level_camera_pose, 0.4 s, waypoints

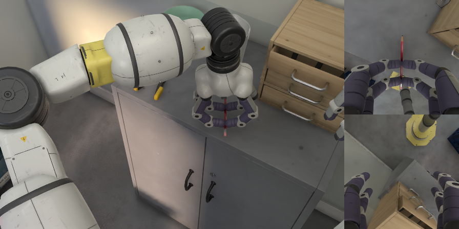R 482 736 543, 0 100 0, -98 0 -18, 202, tips 29 -117 235, 29 116 235, -29 116 235, -29 -116 235. L 140 928 683, 11 99 1, 99 -11 -8, 0, tips 29 12 210, 29 -12 211, -29 -13 211, -29 11 211. Camera 985, -2 80 60, 100 2 0
R621684386500600500402500482202t500500500i500500500m500500500r500500500 L535732421511599501599489492000t500500500i500500500m500500500r500500500

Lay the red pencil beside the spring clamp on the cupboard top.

L509735447501600500587499450000t500497498i500508495m500508495r500491495
